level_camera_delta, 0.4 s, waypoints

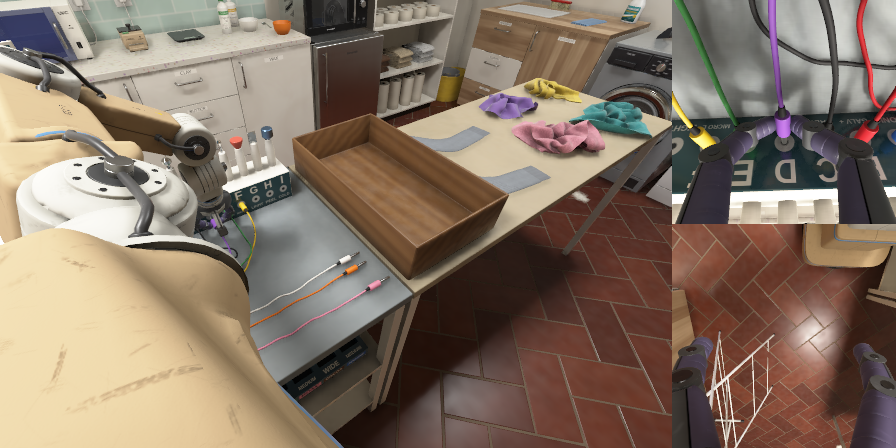R 496 338 -185, 0 100 0, -57 0 82, 126, tips 0 -74 146, 0 74 147. L -305 544 566, -26 89 38, -83 0 -56, 11, tips 0 13 146, 0 -14 147. Base. Head 55 44. Camera 590, 0 70 72, 100 0 0

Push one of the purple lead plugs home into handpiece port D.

Rt500500500 L498501503500500500489t500479488i500531482 B500500500 E499500
